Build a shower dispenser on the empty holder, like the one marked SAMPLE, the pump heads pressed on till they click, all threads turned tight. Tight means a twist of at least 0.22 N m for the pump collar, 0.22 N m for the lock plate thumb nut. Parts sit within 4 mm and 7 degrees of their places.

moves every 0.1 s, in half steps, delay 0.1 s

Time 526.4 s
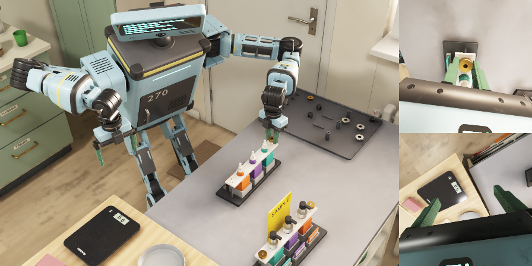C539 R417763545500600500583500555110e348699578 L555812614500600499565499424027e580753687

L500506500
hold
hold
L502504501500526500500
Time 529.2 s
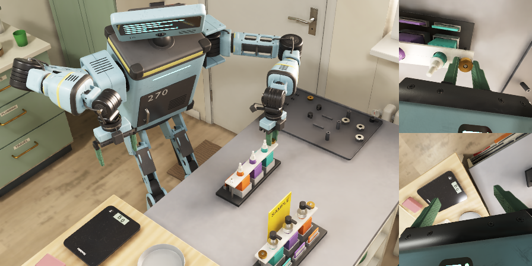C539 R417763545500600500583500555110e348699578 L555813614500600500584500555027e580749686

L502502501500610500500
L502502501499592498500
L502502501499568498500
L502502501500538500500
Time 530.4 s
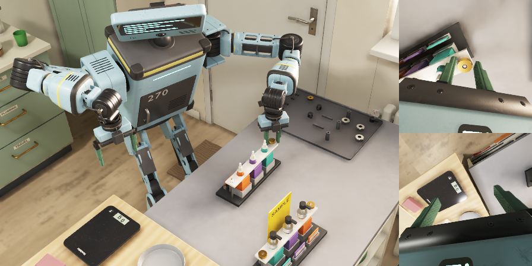C539 R417763545500600500583500555110e348699578 L555814614500600500591500541037e580749686

L500498500502386501500e499498496
L500498500500386500500
L500500500498386499500
L500500500499386502500
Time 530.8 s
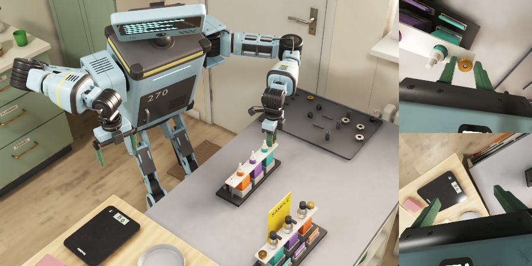C539 R417763545500600500583500555110e348699578 L555814614501600500529500596037e580750686

L500500500499386502500e500500500
L500500500500386500500
L500500500500386500500
L500500500500386500500
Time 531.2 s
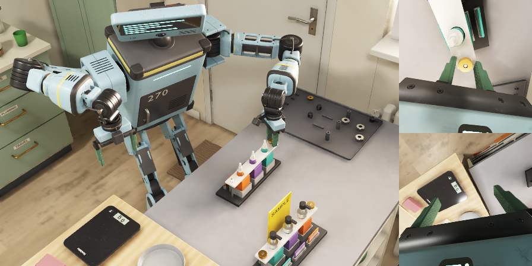C539 R417763545500600500583500555110e348699578 L555813614500600500456500590037e580750686

L500500500500386500500e500500500
L500498500499386502500
L500498500499386502500
L500500500502386501500
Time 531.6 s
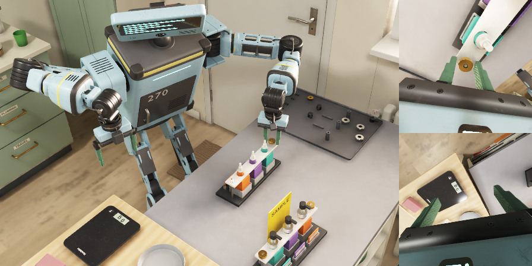C539 R417763545500600500583500555110e348699578 L555813614500600499403500524037e580751686

L500502500502386501500e499500496
L499500498500386500500
L500498500500390500500
L499500502500408500500
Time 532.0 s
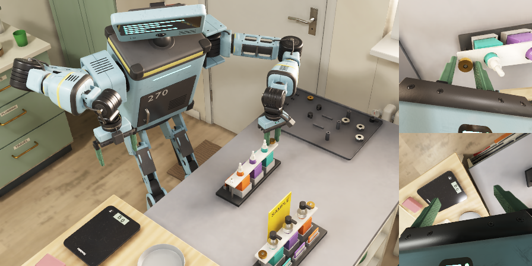C539 R417763545500600500583500555110e348699578 L555813613500600500424500435037e580752686

L500500500500436500464
L500500500500490500500
L500500500500540500500e501492498
L500500500500580500500
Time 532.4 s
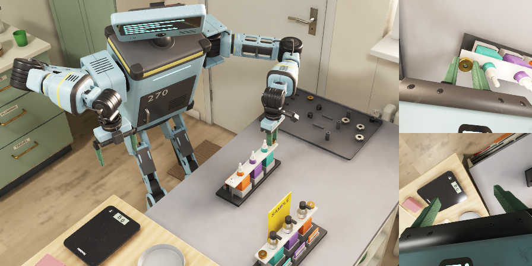C539 R417763545500600500583500555110e348699578 L555813613500600500433500426027e580752686

L500500500500604500500
L500500500500614500500
L500500500498614499500e500494500
L500500500498614499500
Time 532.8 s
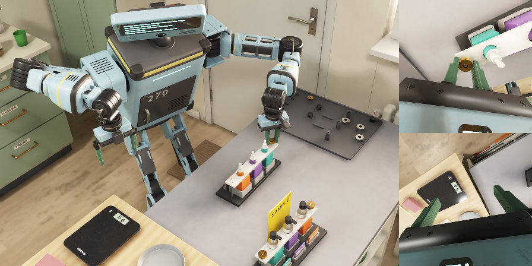C539 R417763545500600500583500555110e348699578 L555813614500600500401500487027e580752686

L500500500500614500500
L500500500500614500500
L500500500498614499500e500492500
L500500500498614499500
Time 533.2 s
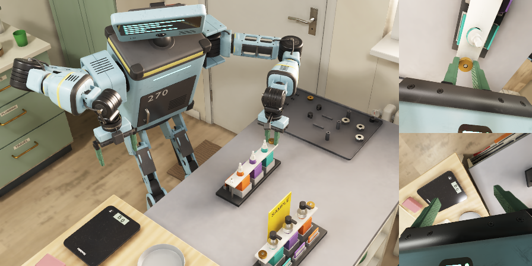C539 R417763545500600500583500555110e348699578 L555813614500600500433500574027e580751686

L500500500499614498500
L500500500499614498500
L500500500500614500500
L500500500500614500500e501492498
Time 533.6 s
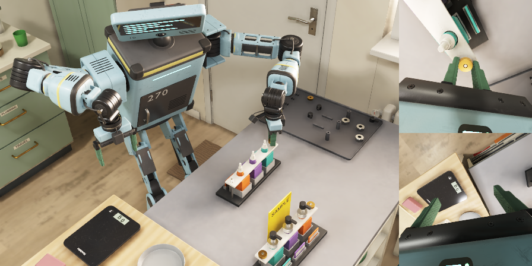C539 R417763545500600500583500555110e348699578 L555813613500600500513500599027e580750686

L500500500498614499500
L500500500498614499500
L500500500498616499500
L500500500500616500500e500494500
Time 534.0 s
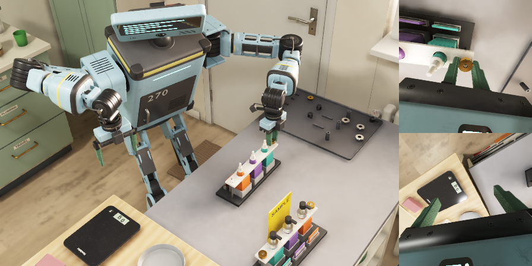C539 R417763545500600500583500555110e348699578 L555813613500600500584500555027e580750686

L500500500500610500500
L500500500498592499500
L500500500500568500500
L500500500500538500500
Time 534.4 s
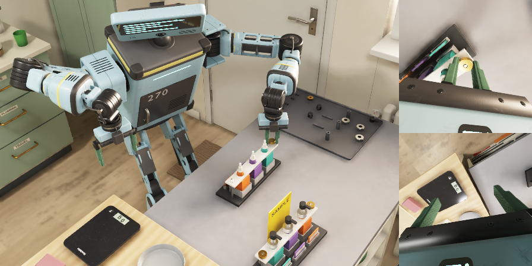C539 R417763545500600500583500555110e348699578 L555813613500600500599500489027e580749686

hold
hold
hold
L500500500500474500510
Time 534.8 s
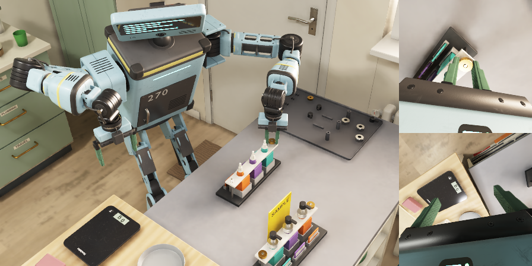C539 R417763545500600500583500555110e348699578 L555813613500600500599500484027e580749686

L500500500500444500500e501496502
L500500500500416500500
L500500500500398500500
L500500500500388500500
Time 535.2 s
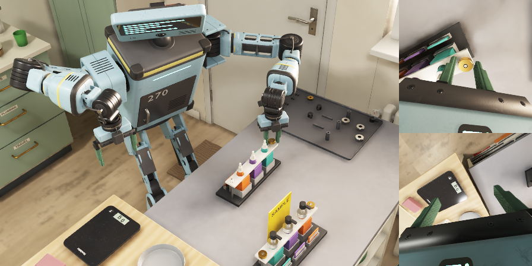C539 R417763545500600500583500555110e348699578 L555813613500600500591500540037e580749686

L500500500500386500500e500500500
L500500500499386502500
L500500500499386502500
L500500500501386502500e500500500
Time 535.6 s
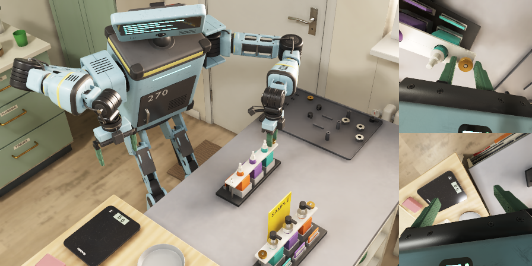C539 R417763545500600500583500555110e348699578 L555813613500600499529500596037e580750686

L500500500502386501500
L500500500500386500500
L500502500500386500500
L500500500500386500500e500502500
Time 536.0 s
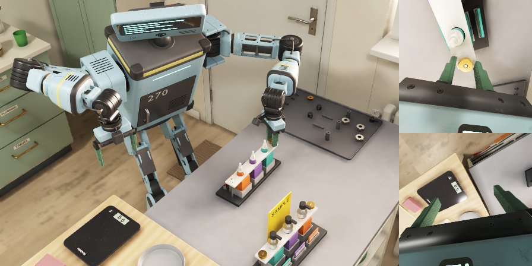C539 R417763545500600500583500555110e348699578 L555814614500600500446500584037e580751686

L500500500500386500500
L500500500500386500500
L500500500499386502500e501500504
L500500500499388502500
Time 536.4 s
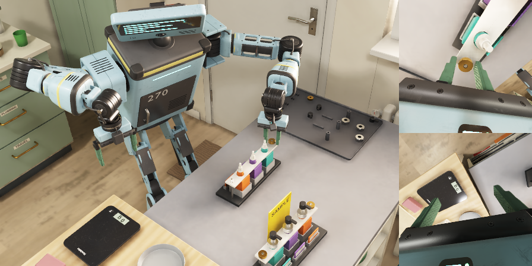C539 R417763545500600500583500555110e348699578 L555813613500600500403500525037e580751686

L500500500502388501500
L500500500502386501500
L500500500500388500500
L500500500500408500500e500498500
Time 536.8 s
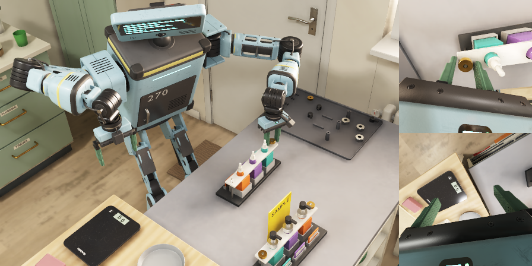C539 R417763545500600500583500555110e348699578 L555813613500600499424499435037e580753686

L500500500500436500464
L500500500500488500500
L500500500500540500500
L500500500500580500500
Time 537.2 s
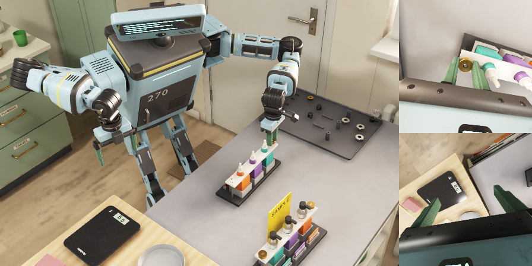C539 R417763545500600500583500555110e348699578 L555813613500600499438499422027e580752686

L500500500500604500500
L500500500500614500500e501492498
L500500500498614499500
L500500500498614499500
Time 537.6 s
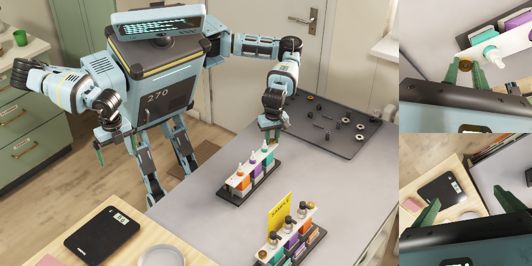C539 R417763545500600500583500555110e348699578 L555813613499600500401499487027e580752686

L500500500498614499500
L500500500501614498500e501492498
L500500500501614498500
L500500500498614499500
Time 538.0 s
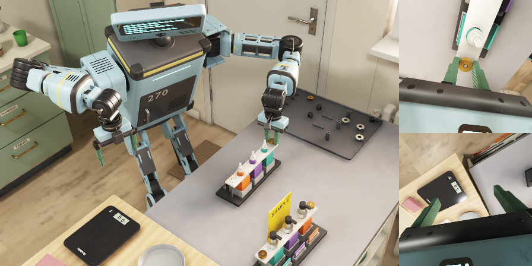C539 R417763545500600500583500555110e348699578 L555813613500600500433500575027e580750686

L500500500498614499500
L500500500498614499500e500494500
L500500500500614500500
L500500500499614498500
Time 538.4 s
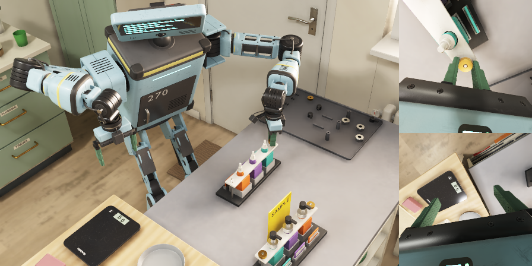C539 R417763545500600500583500555110e348699578 L555814613500600500513500599027e580750686

L500500500498614499500
L500500500500614500500e501492498
L500500500500614500500
L500500500498614499500
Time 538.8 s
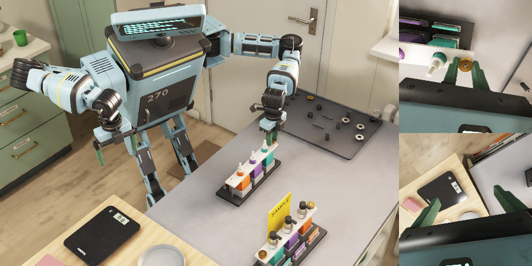C539 R417763545500600500583500555110e348699578 L555814613500600500584500555027e580749686

L500500500498612499500
L500500500500594500500
L500500500500568500500e500496500
L500500500500538500500
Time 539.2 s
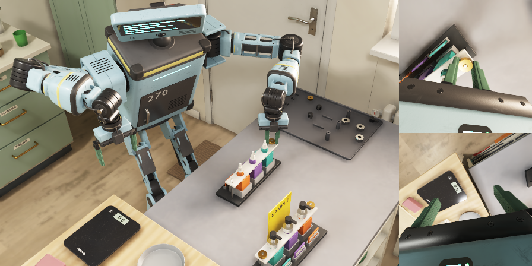C539 R417763545500600500583500555110e348699578 L555814613500600500600500494027e580749686

hold
hold
hold
L500500500500474500510
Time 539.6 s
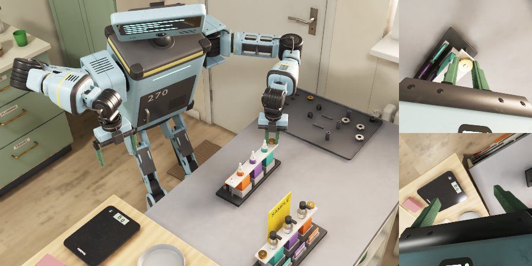C539 R417763545500600500583500555110e348699578 L555814613500600500599500483027e580749686

L500500500500444500500
L500500500500416500500
L500500500500396500500e500498500
L500500500500388500500
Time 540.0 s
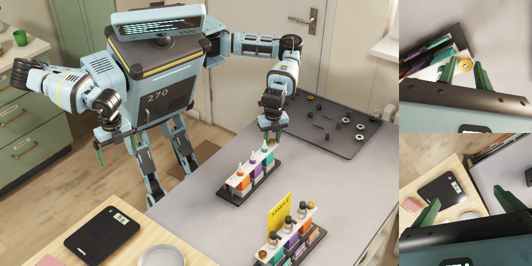C539 R417763545500600500583500555110e348699578 L555814614500600500591500540037e580749686

L500500500500386500500
L500502500502386501500
L500500500499386502500e500498500
L500500500499386502500
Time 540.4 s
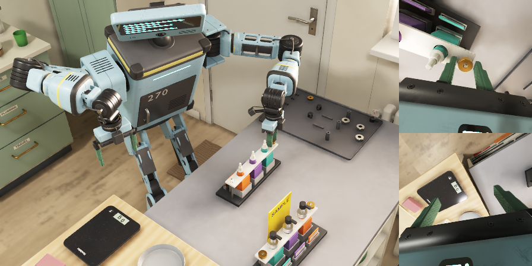C539 R417763545500600500583500555110e348699578 L555814613500600500529500596037e580750686

L500498500500386500500
L500500500500386500500
L500500500500386500500e500502500
L500500500499386502500
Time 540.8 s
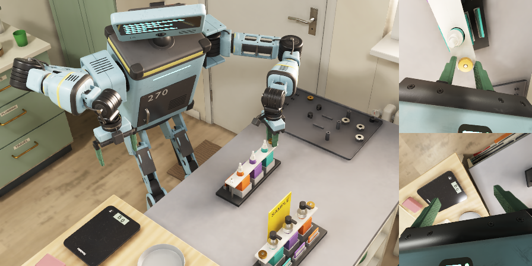C539 R417763545500600500583500555110e348699578 L555814614500600500446500584037e580751686

L500500500499386502500
L500500500502386501500e500500500
L500500500502386501500
L500500500500386500500
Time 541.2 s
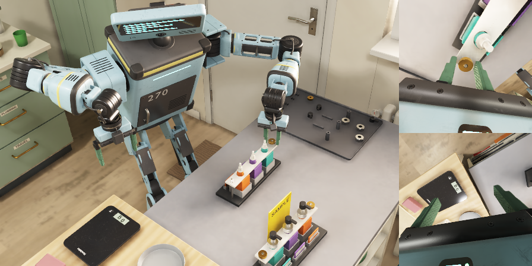C539 R417763545500600500583500555110e348699578 L555813613500600500401500514037e580751686

L499502502500386500500
L500500500500386500500e500500500
L501500498500390500500
L501500498500408500500
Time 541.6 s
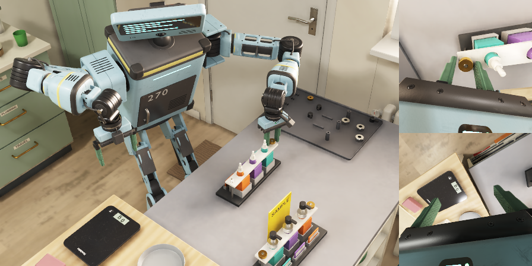C539 R417763545500600500583500555110e348699578 L555814613500600499424500435037e580752686

L500500500500436500464
L500500500500488500500
L499500502500540500500
L500500500500580500500e501492498
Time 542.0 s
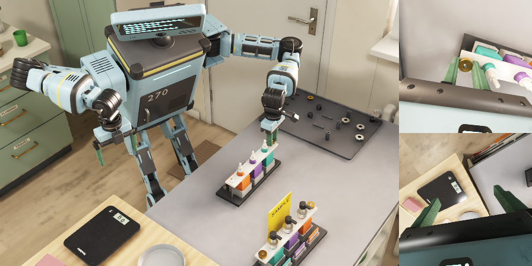C539 R417763545500600500583500555110e348699578 L555814613500600499433500426027e580753686

L500500500500604500500
L500500500500614500500
L499500502500614500500
L499500502501614498500e501494498
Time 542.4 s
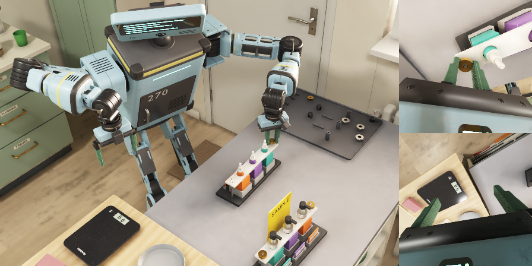C539 R417763545500600500583500555110e348699578 L555814613500600500400500498027e580752686

L499500502501614498500
L500500500500614500500
L500500500500614500500
L502500501498614499500e500492500
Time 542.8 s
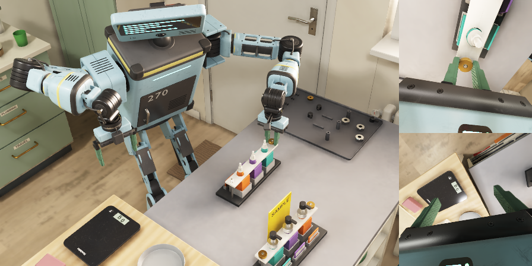C539 R417763545500600500583500555110e348699578 L555814613500600500433500574027e580751686

L502500501498614499500
L502500501498614499500
L502500501498614499500
L502500501499614498500e500494500
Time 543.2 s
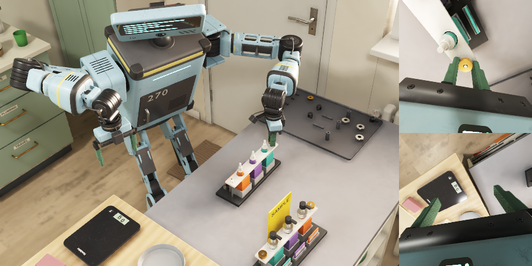C539 R417763545500600500583500555110e348699578 L554814613499600500502500600027e580750686

L502500501499614498500
L502500501498614499500
L500500500500614500500
L500500500500614500500e501492498
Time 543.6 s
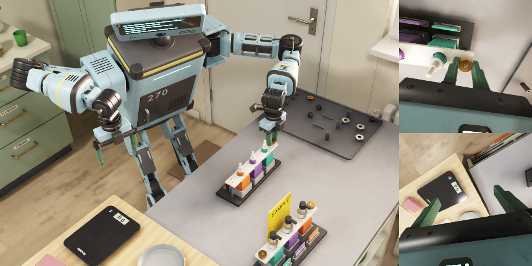C539 R417763545500600500583500555110e348699578 L555814614500600500584500555027e580750686

L500500500498610499500
L500500500498592499500
L500500500500570500500
L500500500500540500500
